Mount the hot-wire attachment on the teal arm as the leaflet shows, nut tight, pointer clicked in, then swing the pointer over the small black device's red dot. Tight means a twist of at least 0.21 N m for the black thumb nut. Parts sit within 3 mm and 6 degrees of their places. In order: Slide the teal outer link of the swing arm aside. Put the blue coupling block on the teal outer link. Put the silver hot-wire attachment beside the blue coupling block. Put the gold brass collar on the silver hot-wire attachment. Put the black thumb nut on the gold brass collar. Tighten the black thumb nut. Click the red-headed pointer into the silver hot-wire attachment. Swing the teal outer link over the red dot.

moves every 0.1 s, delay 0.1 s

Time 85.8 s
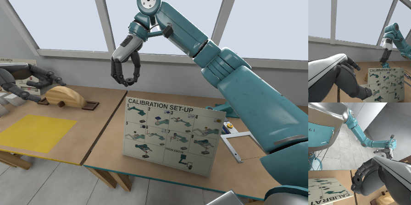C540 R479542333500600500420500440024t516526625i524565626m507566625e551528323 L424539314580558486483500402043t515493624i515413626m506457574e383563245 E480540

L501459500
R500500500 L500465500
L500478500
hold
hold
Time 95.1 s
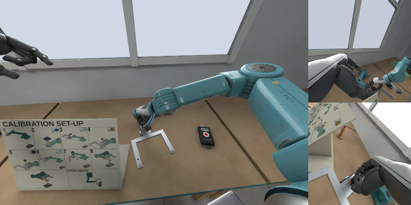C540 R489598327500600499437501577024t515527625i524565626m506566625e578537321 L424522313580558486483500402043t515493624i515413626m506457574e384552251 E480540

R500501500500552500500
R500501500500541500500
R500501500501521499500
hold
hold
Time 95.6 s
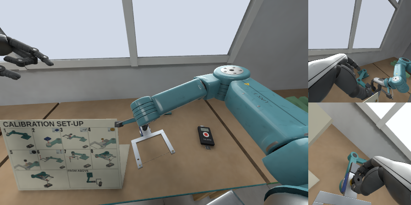C540 R489599327500600500496500600024t515527625i524565626m506566625e560540324 L424523314580558486483500402043t515493624i515413626m506457574e384552251 E480540

R500501500500501500500
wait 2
Rt501510497i499493498m500496498
Rt500503499i500498499m500499499
R500501500500499500500t500499500i500501500m500501500
R500501500500497500500t500499500i500502500
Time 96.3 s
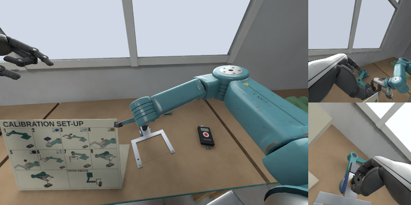C540 R489599328500600500496500600026t515525624i524566626m506566625e559540324 L424523314580558486483500402043t515493624i515413626m506457574e384552251 E480540

R500501500500486500500t500499500i500502500m500502500e512496499
R500501500500473500500t500498500i500502500m500503500
R500500500499459500500t500495500i500507500m500506500
R500499501499450500500i499505500e545494492
R500499501500447501500t500498500m501503500
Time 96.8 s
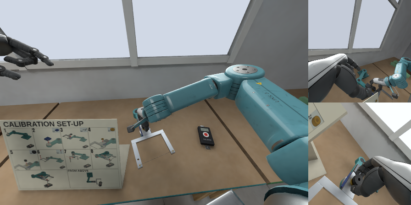C540 R489599327501600499453501588034t515522624i524571626m506571625e569539323 L424523314581558486483500402043t515493624i515413626m506457574e384552251 E480540

R500499500500447501500m501500500e533488491
R500499500500452501500t500501500
R500498501499459501500
R500499502499463501500
R500499501500464501500
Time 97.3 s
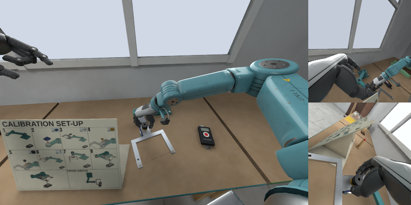C540 R490599327501600500403501522036t515521624i523573626m507572625e583534319 L424522313580558486483500402043t515493624i515413626m506457574e384552251 E480540

R499500501500463501500e493516503
R499500500500462500500
R500500500500456500500
R500500500500449500500
R499500500500445500500
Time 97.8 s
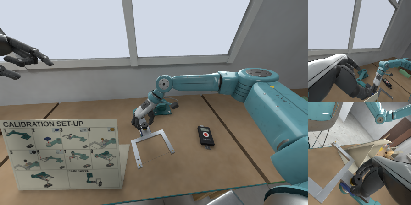C540 R489599328500600500412500452036t515521624i523573626m507572625e578541321 L424523314580558486483500402043t515493624i515413626m506457574e384552251 E480540

R499500499500444500500e449507507
R500500499500444500500
R500500500501447500500
R500500500501464499500
hold
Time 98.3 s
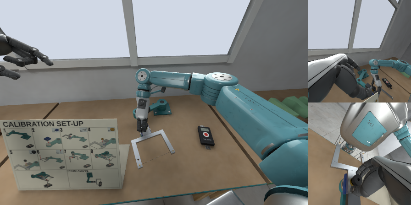C540 R489599327499600499488499401036t515521624i523573626m507572625e554546324 L424523314580558486483500402043t515493624i515413626m506457574e384552251 E480540

R501500501501497499500
hold
hold
Rt500505500i500494500m500495500
hold
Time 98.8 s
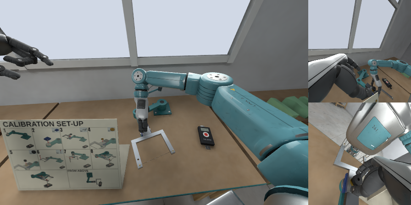C540 R489599328500600500495500400036t515521624i523573626m507572625e550545324 L424523314580558486483500402043t515493624i515413626m506457574e384552251 E480540

R500501500500501500500t500505500i500494500m500495500
Rt500505500i500496500m500495500
R500500500500501500500t500499500i500499500m500495500
R500500500500503500500t500503499i500496499m500498499e501496501
R500501500500514500500t501509498i499494498m500497498
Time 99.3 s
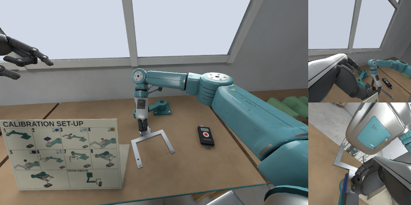C540 R489599327500600500493500400027t515525625i524567626m507566626e550545324 L424523314580558486483500402043t515493624i515413626m506457574e384552251 E480540

R500501501500527500500t501511497
R501500501500541500500
R500500500500550500500t502511497i499494498m499496498e548497498
R500500500500554500500t502512497i499492498m499495498
R500500500500554501500e547488492
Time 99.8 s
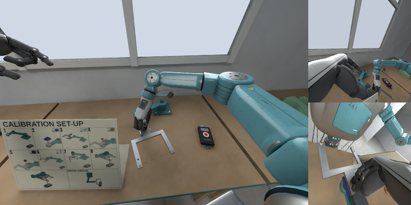C540 R489599328501600501428501431025t515526624i524566625m506566625e570544323 L424523314581558486483500402043t515493624i515413626m506457574e384552251 E480540

R500500500500550501500
R500500500500546501500t502513497e525477493
R500500500500542500500
R500500500500538501500
R500500500499536501500e503481497
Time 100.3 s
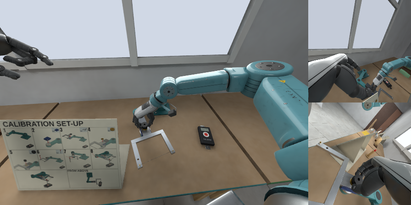C540 R489599328501600501400501505024t515526624i524566625m506566625e582533320 L424523314581558486483500402043t515493624i515413626m506457574e384552251 E480540

R500500500499536500500
R500500500500538500500
R500500500500541500500
R500500500500546500500
R499500500500552500500e466506510
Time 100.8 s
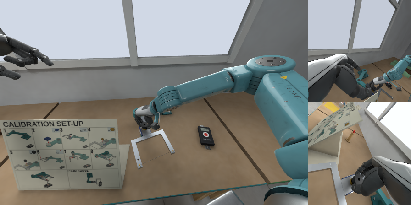C540 R489599327501600499422501562024t514527624i524566625m506566625e580532320 L424523314580558486483500402043t515493624i515413626m506457574e384552251 E480540

R499500500501555500500
R499499501501556500500e448504507
R500499500501542500500
R500499500501521499500
R500500500500506499500
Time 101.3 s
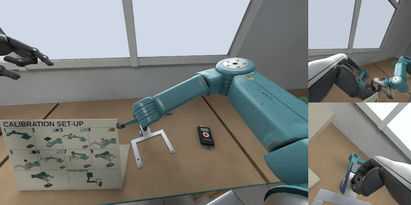C540 R489599328499600500494499600024t514527624i524566625m506566625e560535324 L424523314580558486483500402043t515493624i515413626m506457574e384552251 E480540

hold
Rt504513497
Rt503509498i499495499m500496499
Rt501503500i500498500m500499500
Rt499499500i500501500m500501500
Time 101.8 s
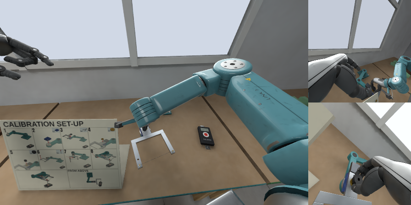C540 R489599327500600500496500600026t514526624i524567626m506566625e558535324 L424523314580558486483500402043t515493624i515413626m506457574e384552251 E480540

R500500500500499500500t499499500i500501500m500502500
R500500500500496500500t500498500i500502500m500502500
R500500500500485500500t500498500i500502500m500503500
R500500501500472500500t500496500i500503500m500503500
R500500500499458500500t500498500i500504500e539494495
R501500500499449500500t501498500m500502500
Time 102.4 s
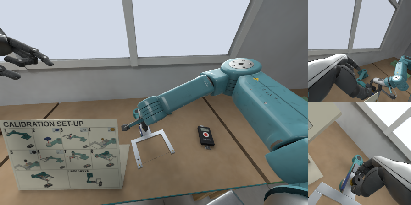C540 R489599328500600500460500592034t514522624i524571626m506571625e568534323 L424523314581558486483500402043t515493624i515413626m506457574e384552251 E480540

R501500500500446500500
R501500500500448500500e530488491
R500500500499455501500
R499499501499462501500
R500499501500466501500
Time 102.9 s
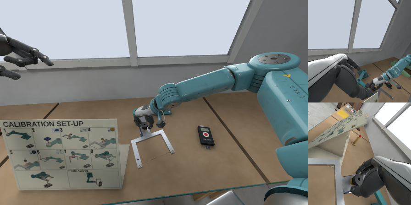C540 R489599327501600500406501535036t515521624i524573626m506572625e581530320 L424523314580558486483500402043t515493624i515413626m506457574e384552251 E480540

R500499501500466501500
R499500501500466500500e499520503
R499500500500465500500e494534505
R500501499500460500500
R500501500500453500500
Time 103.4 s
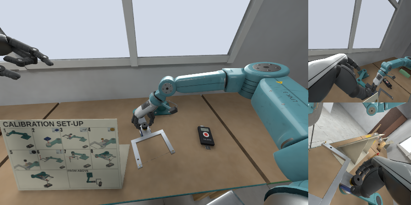C540 R489599328501600500403501474036t515521624i524573626m506572625e581536320 L424523314580558486483500402043t515493624i515413626m506457574e384552251 E480540

R500500500500447500500
R500500499500444500500
R499500499500444500500
R499500500500444500500e445497501
R500500500500456499500
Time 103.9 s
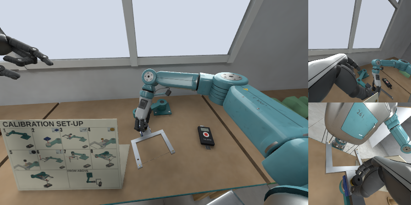C540 R489599327499600499466499406036t515521624i524573626m506572625e561545324 L424523314580558486483500402043t515493624i515413626m506457574e384552251 E480540

R500500501501478499500
hold
R501500501
R500500500501500499500
Rt501504500i500496499m501498500
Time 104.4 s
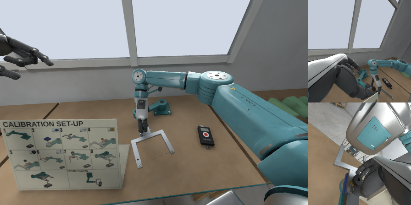C540 R489599327500600499494499400036t515521624i524573626m506572625e550544324 L424523314580558486483500402043t515493624i515413626m506457574e384552251 E480540

Rt501506500i500493499m501495500
hold
R500500500500501500500t500505500m500495500
Rt500499500i499501500m500495500
Rt500504499i499499500m500499499
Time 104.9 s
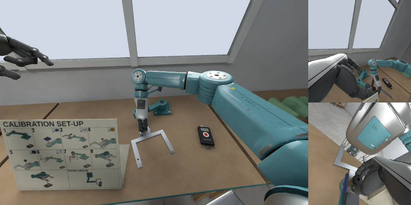C540 R489599328500600500494500400027t515525625i524567625m507567625e550544324 L424523314580558486483500402043t515493624i515413626m506457574e384552251 E480540

R500501500500503500500t501509498i499497500m499497499
R500501500500514500500t501511497i499496499m499497498
R500500500500527500500t501508498i500497499e528498501
R501500500500541500500t501509498i500496499
R500500500500550500500e549495498
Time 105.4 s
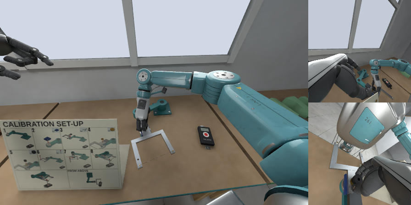C540 R489599327500600500467500405026t515526624i524567625m506567625e555544324 L424523314581558486483500402043t515493624i515413626m506457574e384552251 E480540

R500500500500554501500t501510498i499496499m500496499
R500500500500554501500t502511498i499495499
R500500500500550501500t502512497m500495498e535484492
R500500500500545501500e525474492
R500500500500541500500
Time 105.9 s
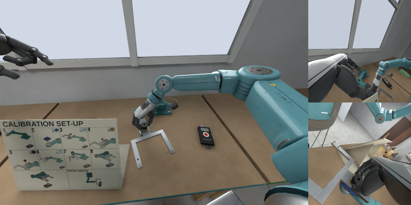C540 R489599328501600501405501469025t515527624i524567625m506566625e578539321 L424523314581558486483500402043t515493624i515413626m506457574e384552251 E480540

R500500500499537500500
R500500499499535501500e506489497
R500500499500535501500e504500499
R500500499500538500500
R499500500500542500500
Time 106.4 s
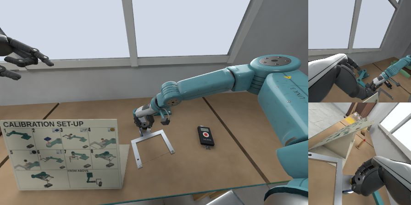C540 R489599327500600500406500534025t514527624i524567625m506567625e582531319 L424523314580558486483500402043t515493624i515413626m506457574e384552251 E480540

R499500501500546500500
R499499501500551500500
R499500501500555500500e456504510
R499500501501556500500
R499499500501544499500
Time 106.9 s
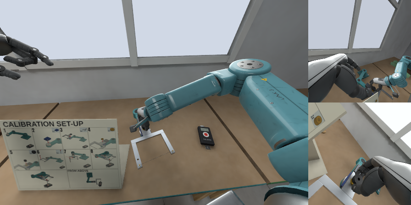C540 R489599327499600499476500597025t514526624i524567625m506566624e565535324 L424523314580558486483500402043t515493624i515413626m506457574e384552251 E480540

R500499500501523499500
hold
hold
Rt503510498m500496499
Rt502506499i499497499m500498500
Rt501502500i500499500m500499500
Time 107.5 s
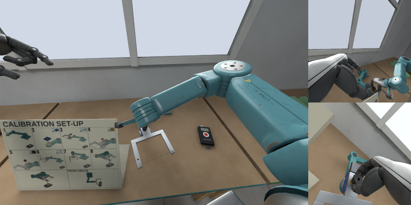C540 R489599327500600500496500600026t515526624i524567625m506567625e559537324 L424523314580558486483500402043t515493624i515413626m506457574e384552251 E480540

Rt499500500i500501500m500500499
Rt500499500i500501500m500501500
R500500500499497500500t500499500i500502500m500502500
R500500500499486500500t500498500i500503500m500503500
R500500500500473500500t500498500m500503500e525494498
R500500500500459500500
R500500500500450500500i500502500e544494492
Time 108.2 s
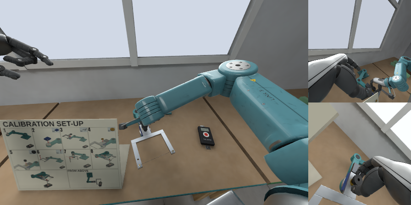C540 R489599327500600500476500597032t514523624i524570625m506570625e564535324 L424523314581558486483500402043t515493624i515413626m506457574e384552251 E480540

R501500500500447500500t501499500m500501500
R501500500499447500500e532490491
R500500500499453501500m500501500e518486493
R500499501500461501500
R500499501500465501500
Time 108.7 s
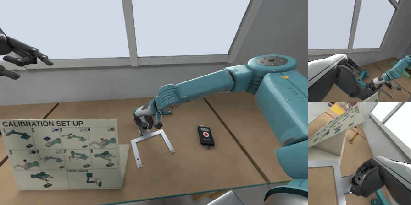C540 R489599327501600500409501542035t515522624i524572625m506572625e581531320 L424523313580558486483500402043t515493624i515413626m506457574e384552251 E480540

R500500501500466500500
R499500501500466500500e499522503
R499500500500465500500e497536504
R500501499499460500500
R500500500499452500500
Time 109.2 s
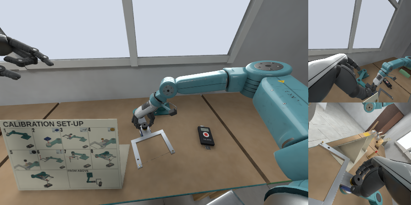C540 R489599328501600501402501481035t515522624i524572625m506572625e581537320 L424523314580558486483500402043t515493624i515413626m506457574e384552251 E480540

R500500500500447500500
R499500500500445500500
R500500499500444500500
R500500499500444500500e445497502
R500501500501456499500
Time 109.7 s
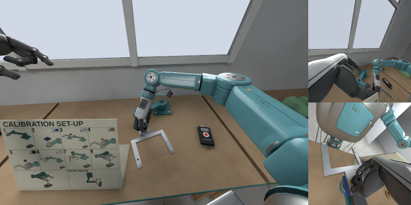C540 R489599327499600499456499410035t515522624i524572625m506572625e561546324 L424523314580558486483500402043t515493624i515413626m506457574e384552251 E480540

R500500501501478499500
R501500501501494499500
hold
hold
R499500500
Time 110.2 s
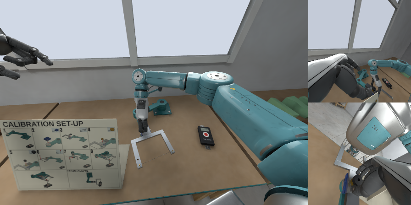C540 R489599327500600499494499400035t515522624i524572625m506572625e550545324 L424523314580558486483500402043t515493624i515413626m506457574e384552251 E480540

hold
Rt500505500i500495500m500496500
hold
Rt500505500i500495500m500496500
R500500500500501500500t500499500i500495500m500496500
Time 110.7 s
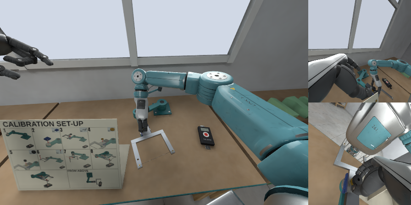C540 R489599327500600500494500400029t515525624i524569625m506569625e550545324 L424523314580558486483500402043t515493624i515413626m506457574e384552251 E480540

Ri500497500m500496500
Rt500504499i500499499m500500499
R500501500500508500500t501510498i499498499m500499499
R500501501500520500500t501515497i499495499m500496499e520498501
R501500500500534500500i499494499m500495499
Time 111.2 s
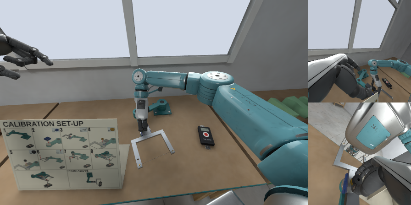C540 R489599327500600500489500401027t515525624i524567625m506568625e551545324 L424523314581558486483500402043t515493624i515413626m506457574e384552251 E480540

R500500500500546500500m500495498
R500500500500553500500t503512497i499493498m500494498e551495496
R500500500500555501500
R500500500500552501500
R500500500500547501500e530480492
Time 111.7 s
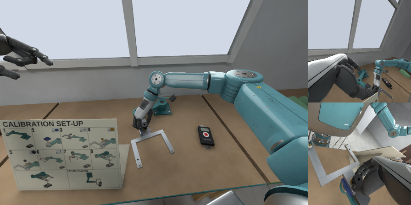C540 R489599328501600500415501447024t515527624i524566625m507567625e577541322 L424523314581558486483500402043t515493624i515413626m506457574e384552251 E480540

R500500500500542500500
R500500500500539500500e511473495
R500500500499537501500
R500500499499536501500e505498498
R500500499500538500500
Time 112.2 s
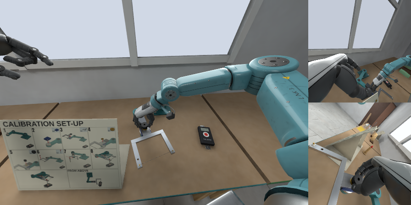C540 R489599328501600500401501510024t515527624i524566625m507567625e582531320 L424523313580558486483500402043t515493624i515413626m506457574e384552251 E480540

R500500500500542500500
R499500500500546500500
R499500500500551500500
R499500501500554500500e458505510
R499500501501556500500
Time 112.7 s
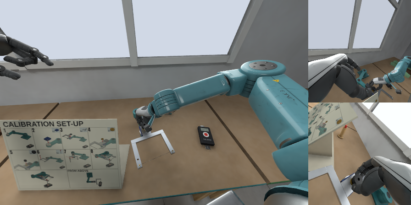C540 R489599327500600499436501577024t514527624i524566625m507567625e576536322 L424523314580558486483500402043t515493624i515413626m506457574e384552251 E480540

R500499501501550499500
R500499500501530499500
hold
Rt504513497
hold
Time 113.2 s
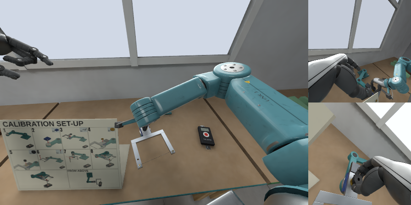C540 R489599327500600500496500600024t514527624i524566625m507567625e559538324 L424523313580558486483500402043t515493624i515413626m506457574e384552251 E480540

Rt503512497
Rt501505499i499497499m500498499
Rt499500500i500501500m500501500
Rt500499500
R500500500500499500500t500499500i500502500m500502500
R500500500500489500500t500498500i500502500m500502500e509495499
R500500500499477500500t500497500i500504500m500504500
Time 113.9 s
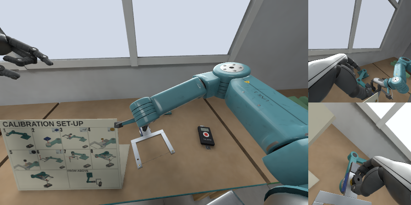C540 R489599327500600500494500600029t514524624i524568625m507568625e559538324 L424523314580558486483500402043t515493624i515413626m506457574e384552251 E480540

R500500500499463500500t500496500
R501501500500452500500t500498500e544495493
R501500500500447500500i500501500
R501500500499446500500t501500500e536491490
R500500500499451501500e524486492
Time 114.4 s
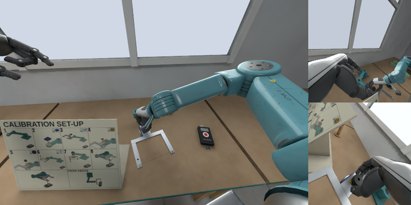C540 R489600327501600500427501568035t514521624i524572625m507572625e576535322 L424523314581558486483500402043t515493624i515413626m506457574e384552251 E480540

R500499501499458501500
R500499501500463501500
R500499501500465501500
R500500501500465500500e497520503
R499500500500464500500e495534504
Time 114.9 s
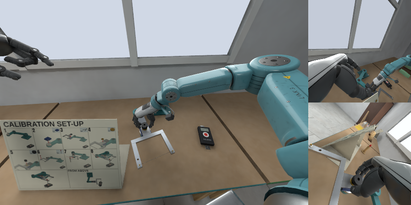C540 R489599328501600500400501502035t515521624i524572625m507572625e582531320 L424523314580558486483500402043t515493624i515413626m506457574e384552251 E480540

R500501499499460500500
R500500500500453500500
R499500500500447500500
R499500500500444500500
R500500499500444500500
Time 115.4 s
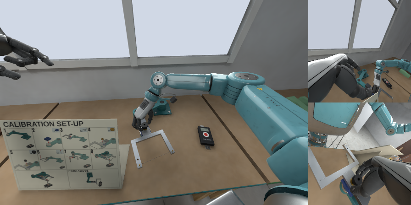C540 R489599328500600500438500422035t515521624i524572625m507572625e567546323 L424523314580558486483500402043t515493624i515413626m506457574e384552251 E480540

R500500499500444500500e446498502
R500500500500454499500
R499500501501475499500
hold
hold
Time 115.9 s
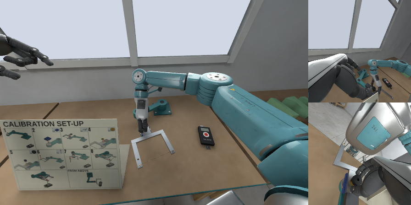C540 R489599327499600499495499400035t515521624i524572625m507572625e550545324 L424523314580558486483500402043t515493624i515413626m506457574e384552251 E480540

R501500500
hold
Rt500502500i500498500m500498500
Rt500505500i500495500m500495500
R500500500500501500500t500505500
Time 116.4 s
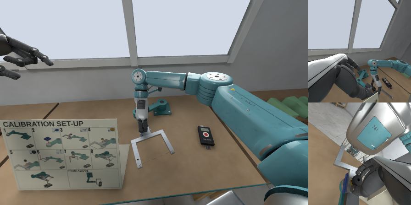C540 R489599327500600500495500400034t515522624i524571625m507571625e550545324 L424523314580558486483500402043t515493624i515413626m506457574e384552251 E480540

Rt500505500i499495500m500495500
R500500500t500499500i499495500m500495500
R500500500500501500500t500501500i499500500m500499500
R500500500500502500500t500506499i500498499m500498499
R500500501500513500500t501512497i500497498m500497498e512497501
R500500501500526500500t501515496i499494498m500494497
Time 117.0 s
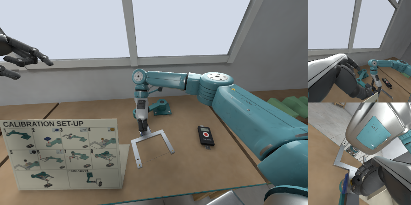C540 R489599327500600500493500400027t515525625i524566625m507567626e550545324 L424523314580558486483500402043t515493624i515413626m506457574e384552251 E480540

R500500500500539500500t501513497
R500500500500549500500i499493499m499493498e548497498
R500500500500554500500
R500500500500555501500
R500500500500551501500m500494498e537486492
